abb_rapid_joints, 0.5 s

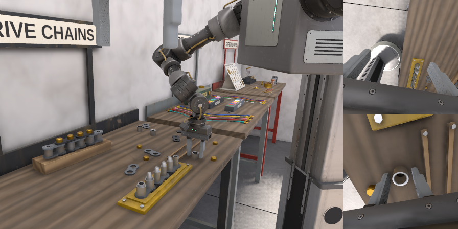R joints 61 30 -121 122 -62 -45 121, 256 -217 23, 0 0 -100, 83 -55 0, 42. L joints 140 44 -136 109 -71 30 -164, 481 380 448, -1 0 -100, 77 -64 0, 110. Torso joints 932. Base. Camera 470 760 440, -11 -96 -25, -99 11 3
T_ROB_R: MoveAbsJ [60.5,29.7,-121.2,122.0,-61.9,-45.4,121.4], vmax, fine, tool0;
T_ROB_R: g_MoveTo 41.7;
T_ROB_L: MoveAbsJ [139.8,43.5,-136.4,108.7,-71.5,29.7,-164.4], vmax, fine, tool0;
T_ROB_L: g_MoveTo 110.0;
Set_torso [931.7];
Set_base [0.0,0.0,0.0];

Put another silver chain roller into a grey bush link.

T_ROB_R: MoveAbsJ [59.5,30.0,-121.0,120.4,-60.4,-45.6,119.1], vmax, fine, tool0;
T_ROB_R: g_MoveTo 1.7;
Set_base [0.2,0.0,0.0];
